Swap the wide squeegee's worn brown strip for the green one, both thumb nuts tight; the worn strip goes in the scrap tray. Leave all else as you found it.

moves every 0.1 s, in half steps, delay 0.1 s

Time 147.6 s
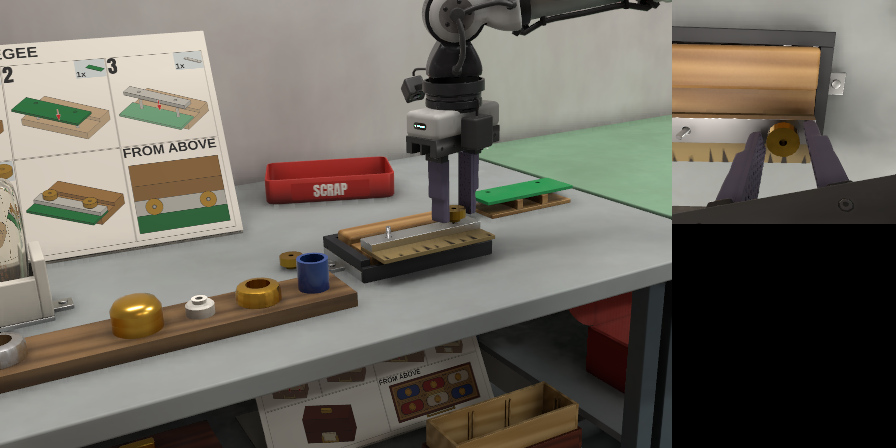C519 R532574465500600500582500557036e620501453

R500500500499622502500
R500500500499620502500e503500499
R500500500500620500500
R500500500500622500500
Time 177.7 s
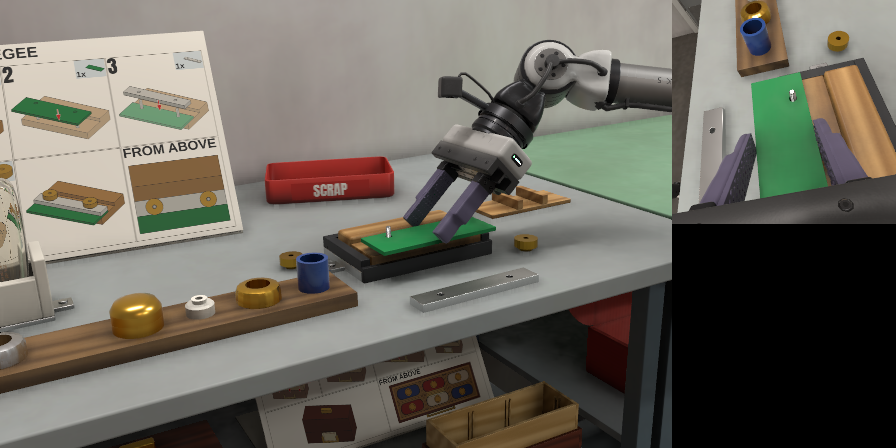C519 R522575455435568467455500589053e648544454

R500510500
R500508500
hold
hold
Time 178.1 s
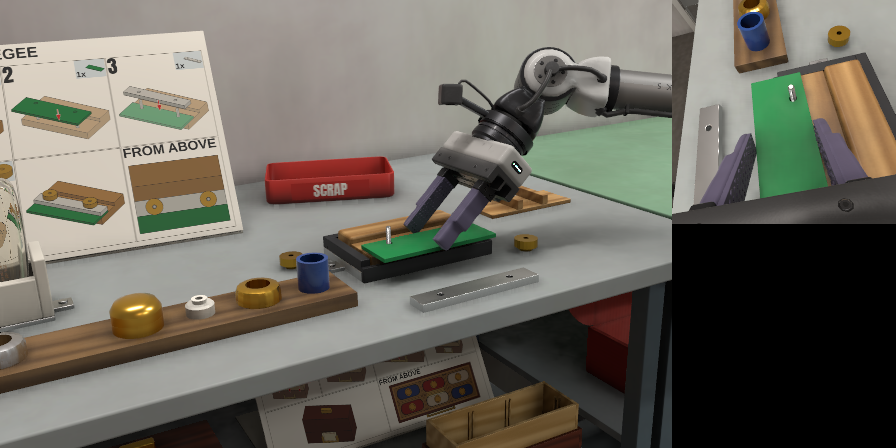C519 R522576455435568467455500589053e648545454

hold
R500500500500500500514
hold
hold
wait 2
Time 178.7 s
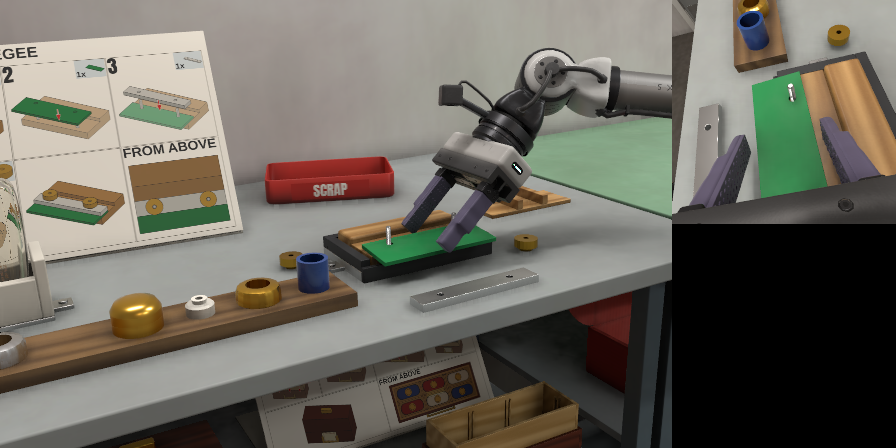C519 R522576455435568467455500589067e648545454

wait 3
R500488500
R501470498500500500474
R504444489
R511430474
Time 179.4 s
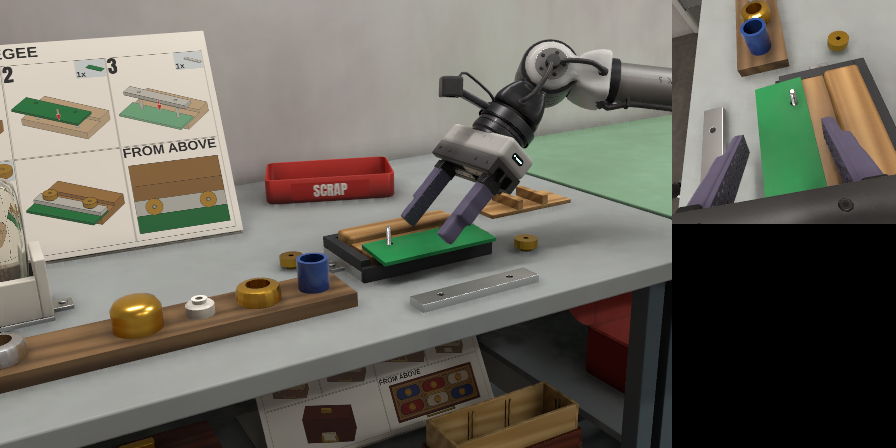C519 R522571455435568467455500589067e648542455

R528446442
R543480416
R544522410500500500500
R537552426
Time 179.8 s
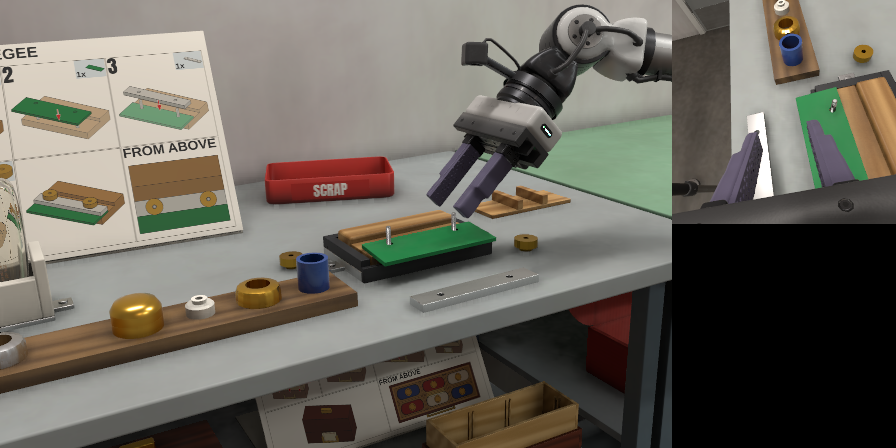C519 R529566441435569468456500590041e656540450

R521566457
R507562484499498497500
R501542498
R500522500
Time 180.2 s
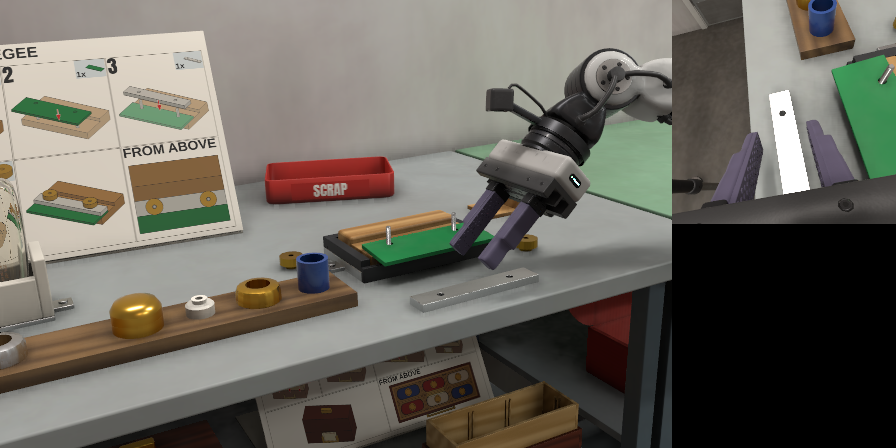C519 R532576435435569467455500589041e660544445

hold
hold
hold
R500506500
R500514500
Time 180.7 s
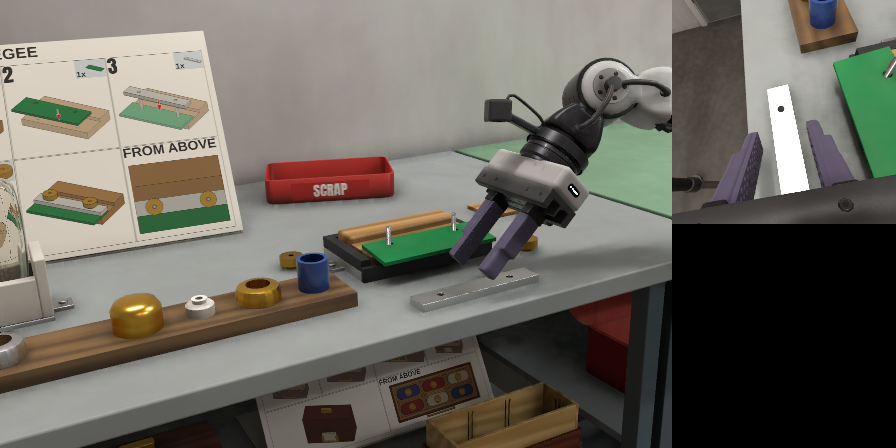C519 R532578435436569467455500589041e659544445

R501522498
R501526498
R501522498
R500514500
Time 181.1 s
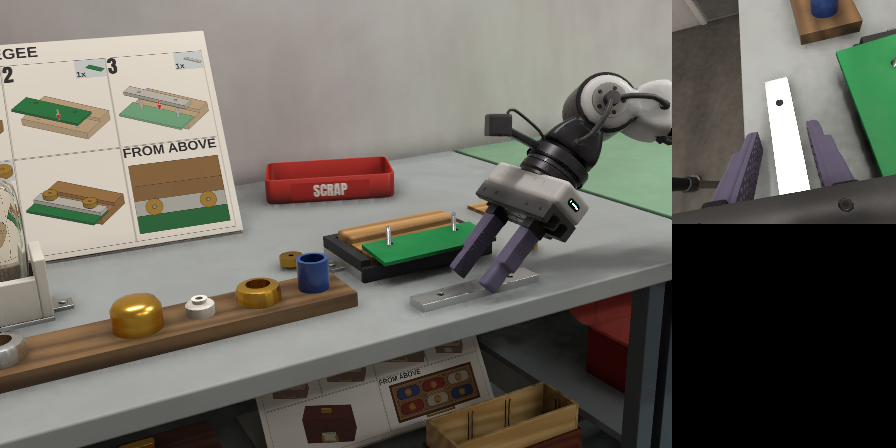C519 R532583435436569467455500589041e659546443

hold
hold
R500500500500500500472
hold
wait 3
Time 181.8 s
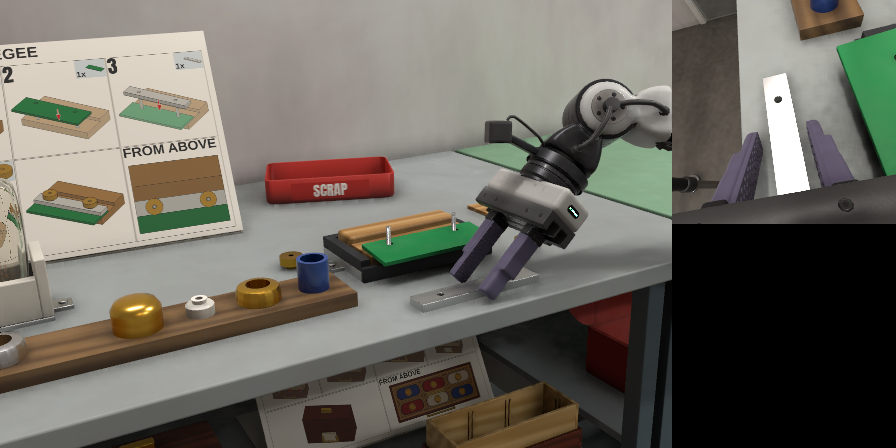C519 R532583435436569467455500589034e659546443

hold
hold
hold
R500490500
R500478500e502498501
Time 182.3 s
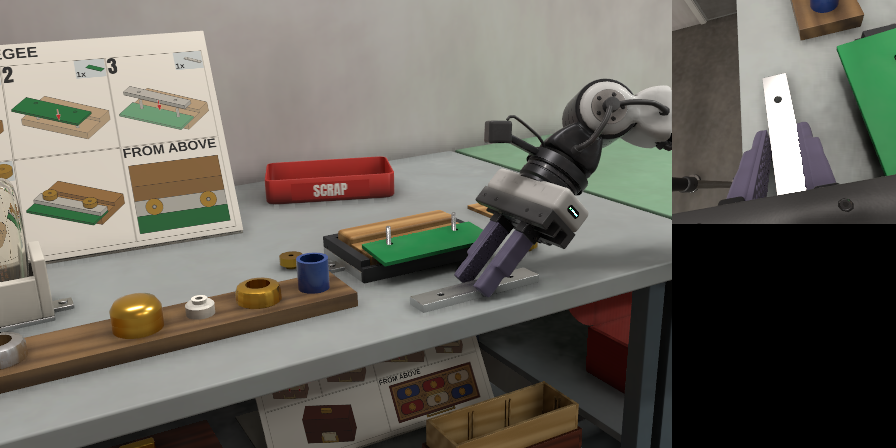C519 R532583435436569467455500589025e659546443

R500456500e500490507
R499438502
R492422514
R484418530
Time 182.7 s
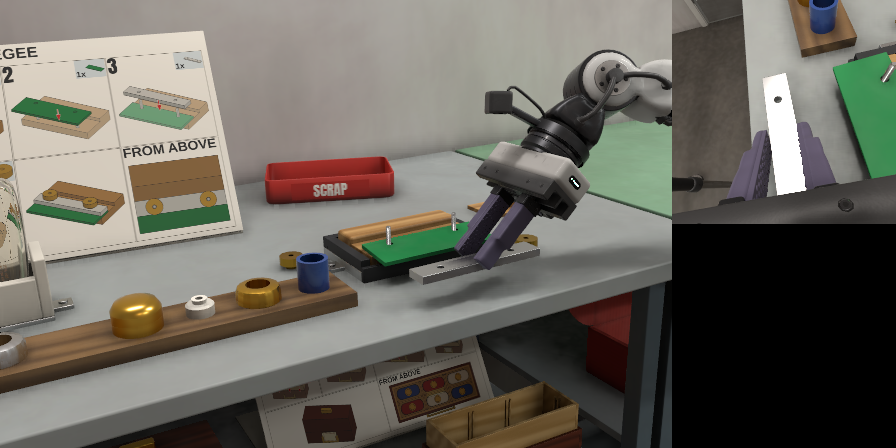C519 R532572436436569468455500589025e659542446

R472440555
R463468578
R457492588
R460502583
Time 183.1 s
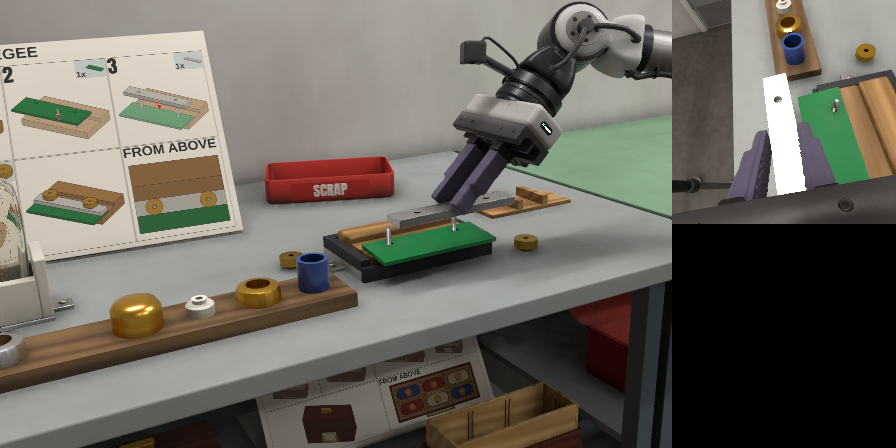C519 R525564450436569467455501589025e651538455

R470514561
R482522538502502501500
R491520518
R496512507
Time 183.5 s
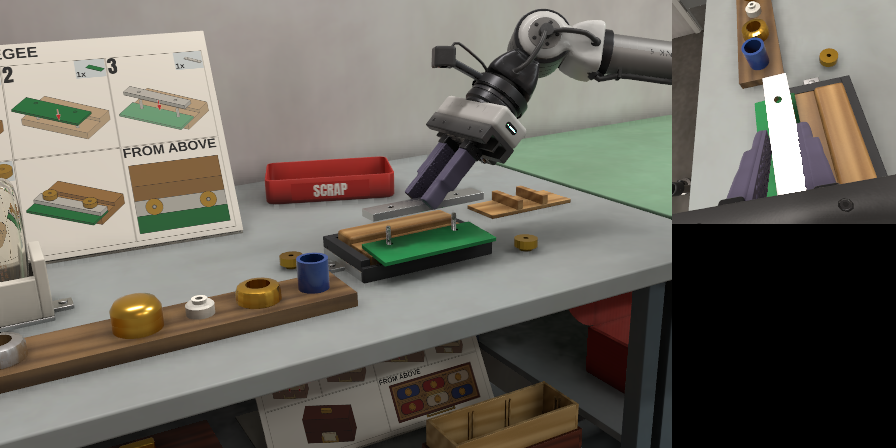C519 R520567459435569468455500589025e646539458

hold
R501502498
hold
hold
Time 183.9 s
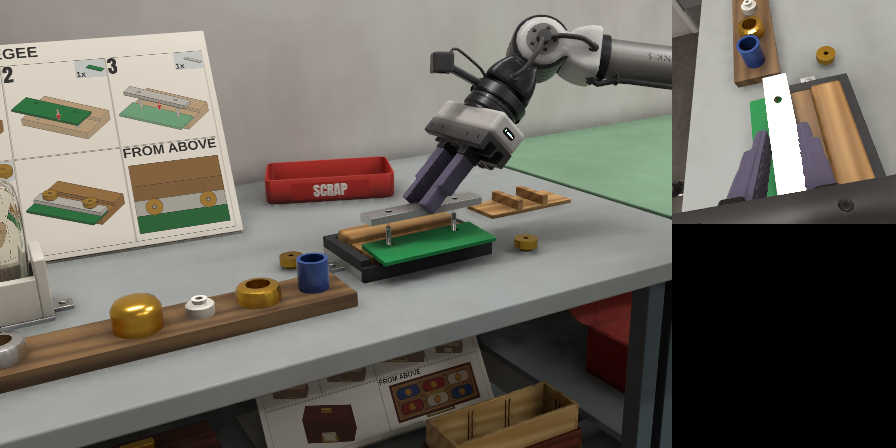C519 R520568459435569468455500590025e646539458

hold
R500500500
R499504502
R499508502498500499500
R500510500
R501510498
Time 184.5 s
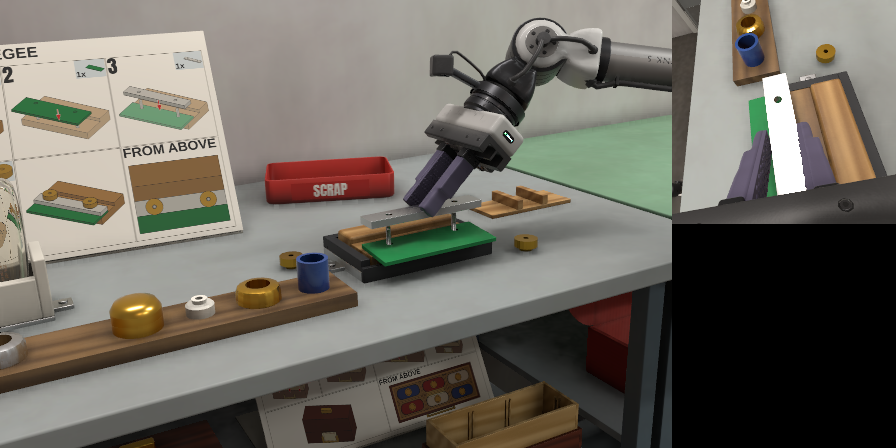C519 R520569459436569467455501590025e645539458

R500510500
R500510500
R500510500
R500510500
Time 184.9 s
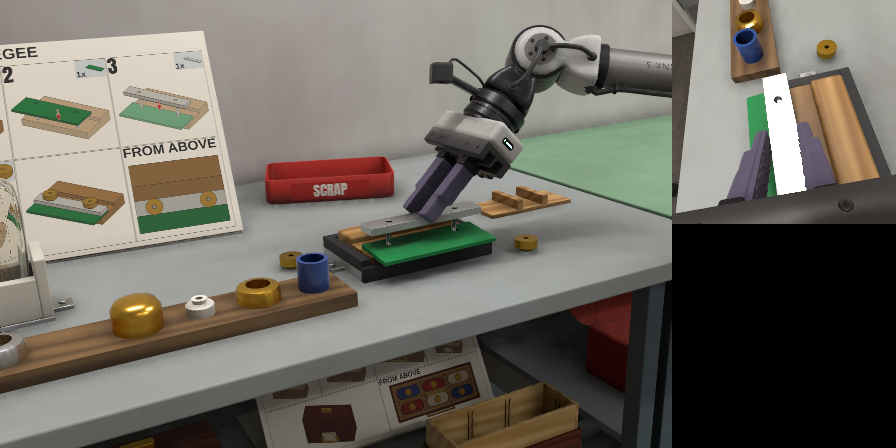C519 R520571459436569467455501589025e645540457

R500510500
R500510500
R500510500
R500510500
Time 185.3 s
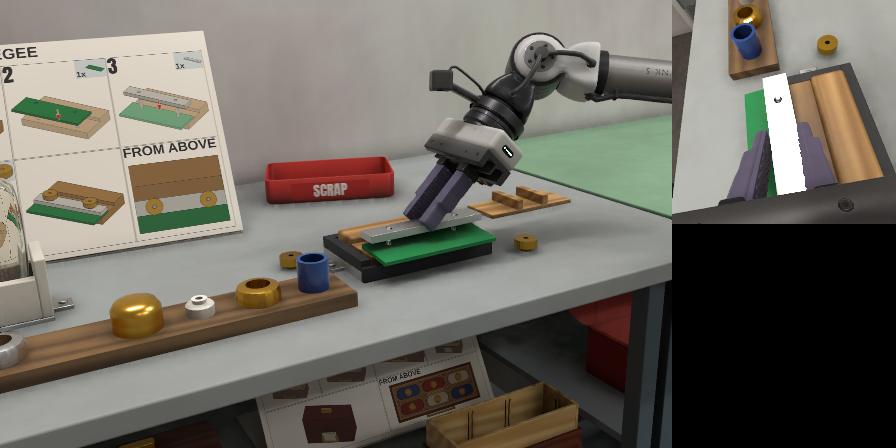C519 R520573459436569467455501589025e645541457

R500510500
R500508500
hold
hold
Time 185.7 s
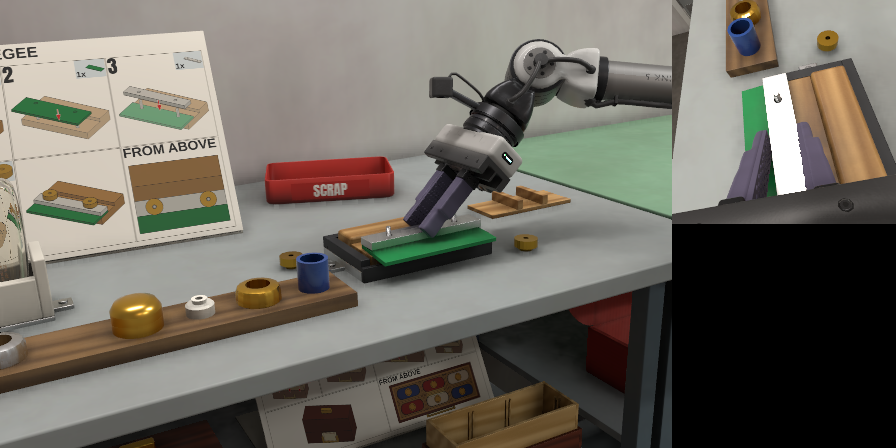C519 R520575459436569467455501589025e645542457

hold
R500500500500500500517
hold
hold
hold
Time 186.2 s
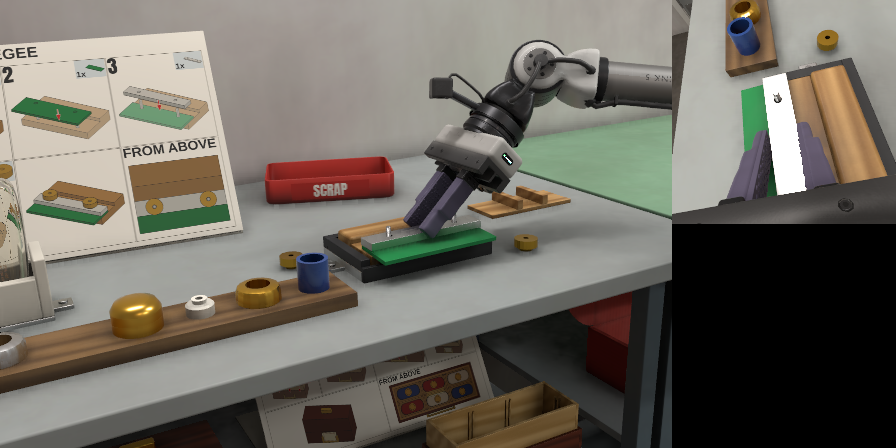C519 R520575459436569467455501590026e645542457

hold
hold
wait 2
R500486500
R504470500503498499500e500490504
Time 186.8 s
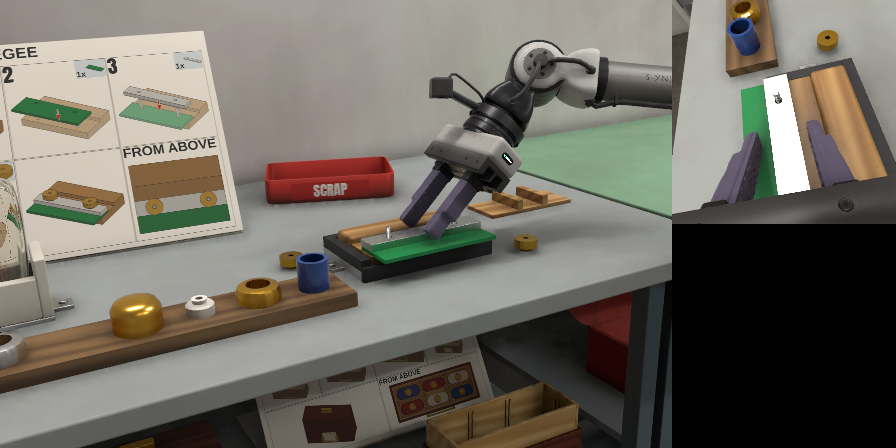C519 R520575459436569467455501590042e645542457

R517450503511490493500
R535440507521478485500
R569458513537456469500
R600486520553436455500
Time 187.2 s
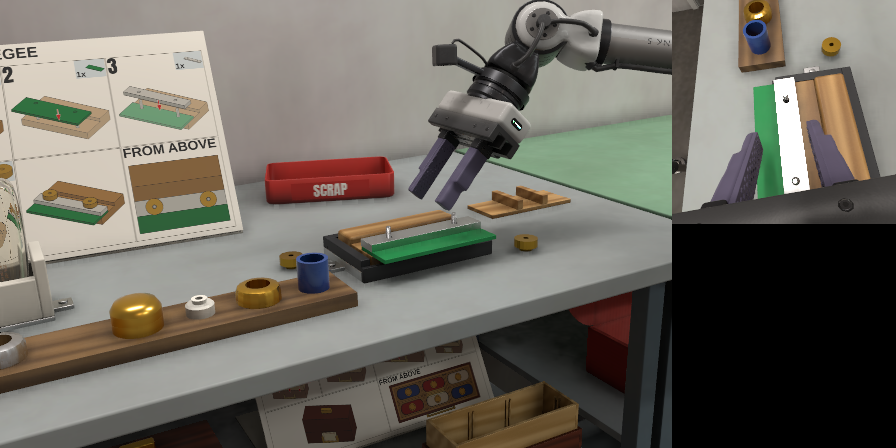C519 R527565460448580469442494581042e646530461

R616506527561424445500
R617514530562420446500
R597532528553416457500
R574550523542414469500
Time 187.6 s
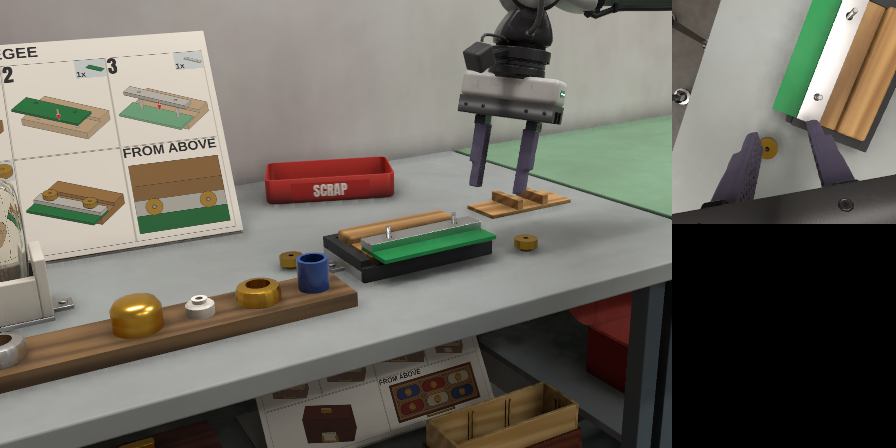C519 R547566465487598488410493543042e645512464

R541562513525424482500
R518560506510442492500
R502542501501466498500
R500522500
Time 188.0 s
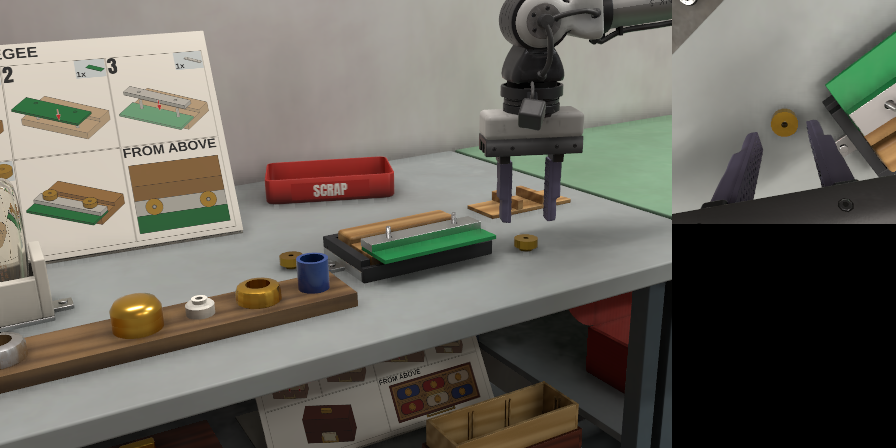C519 R555578467500600500400500497042e644508465

hold
hold
hold
R500506500
R500514500
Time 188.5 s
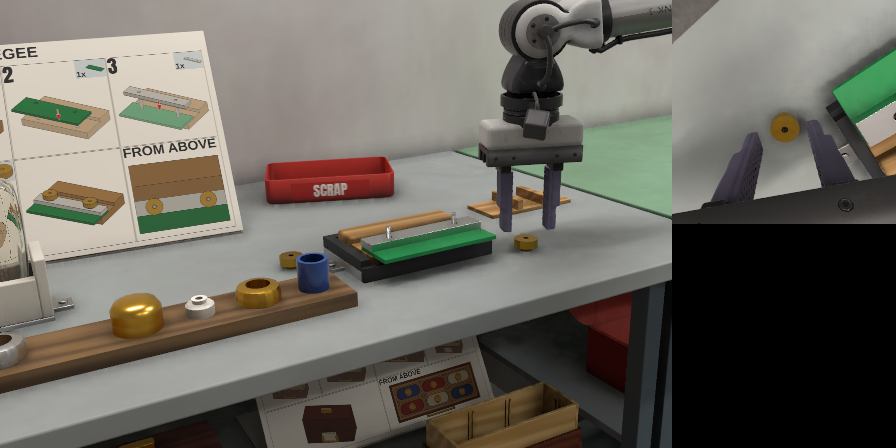C519 R554579467500600500400500494042e644509465

R500524500
R500528500
R500524500
R499514502
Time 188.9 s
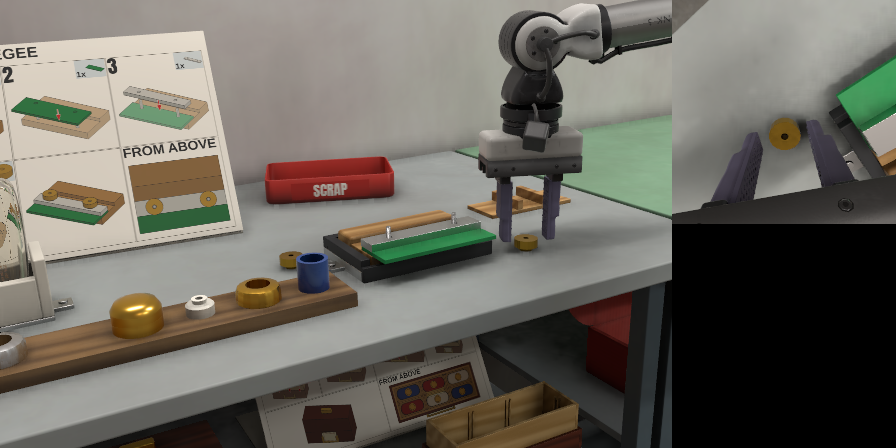C519 R554584467500600500400500494042e644512465

hold
hold
hold
R501500498500500500474
hold
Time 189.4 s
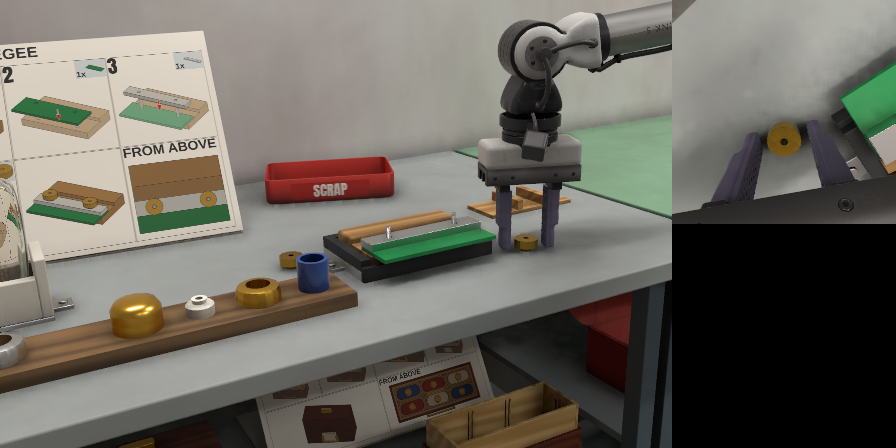C519 R554585467500600500400500494042e644512465

R500500500
hold
hold
hold
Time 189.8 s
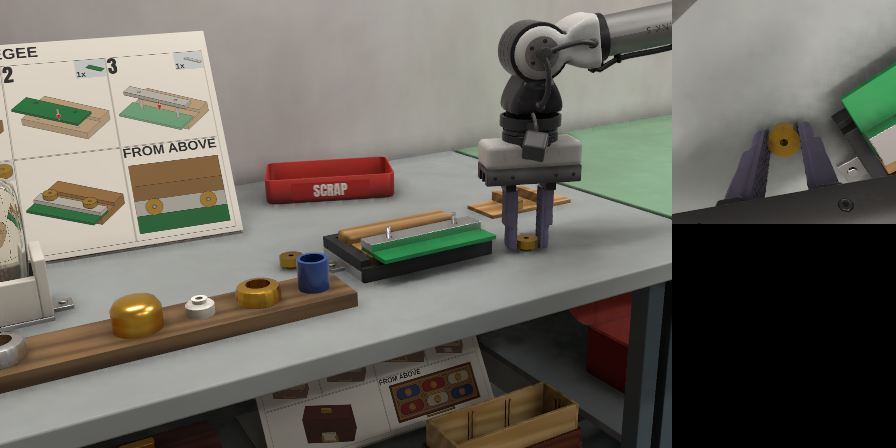C519 R554585467500600500400500494027e644512465

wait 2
R500486500500490500500
R500470500500474500500e503486499
R498440499501452498500e502470501
R492420498501430498500
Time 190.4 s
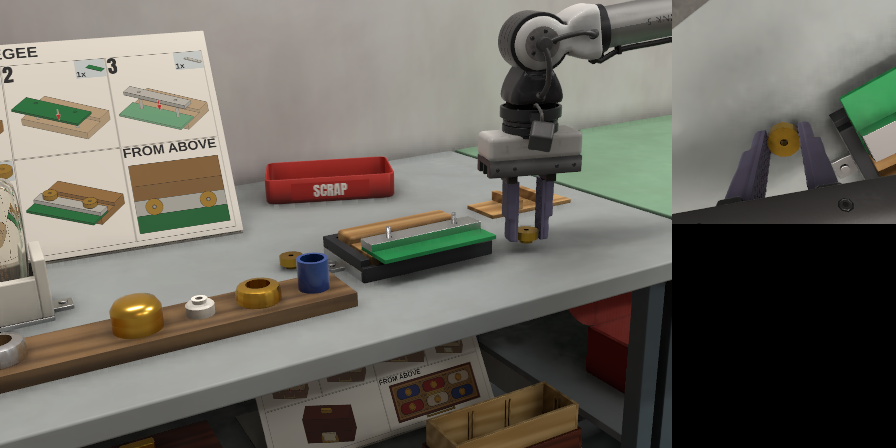C519 R554581467500600500401500483027e644511465

R467418497500408500500
R439436494500396500500
R410464491500394500500
R399488489501402498500
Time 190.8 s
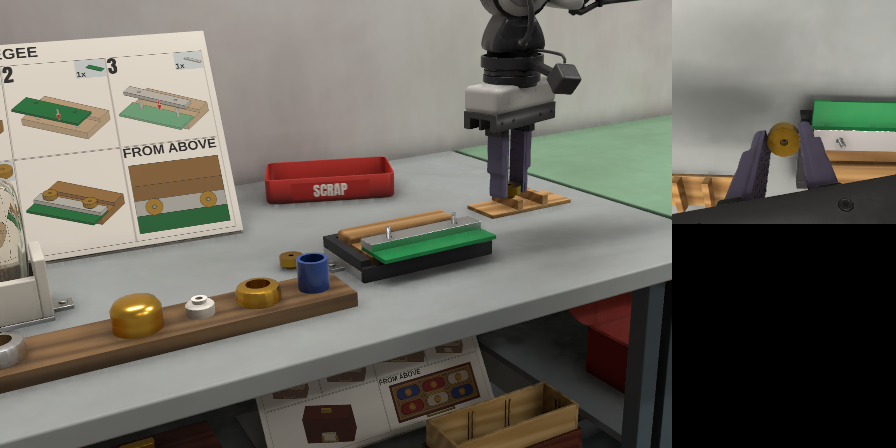C519 R544566466500600500438500422027e634502469

R420510490500420500500e416518527
R450520494500440500500e451522515
R480520498499466502500e481514505
R493510500e495502501
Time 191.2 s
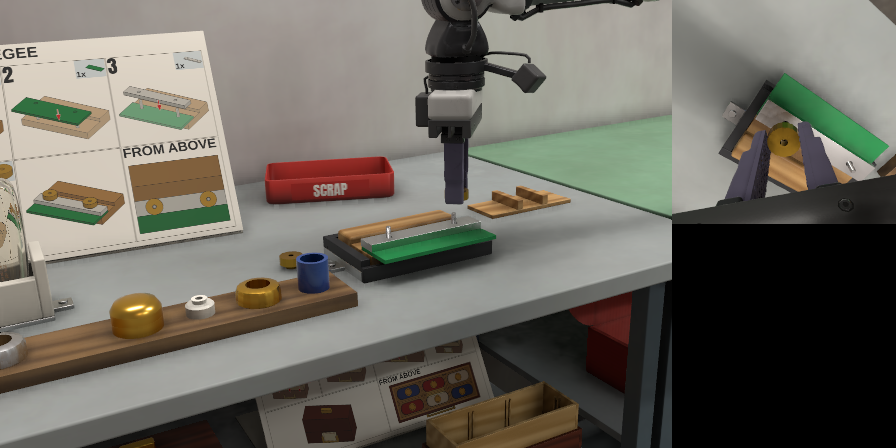C519 R532569465500600500476500403027e623504473

Re503502499
R502500501
hold
hold
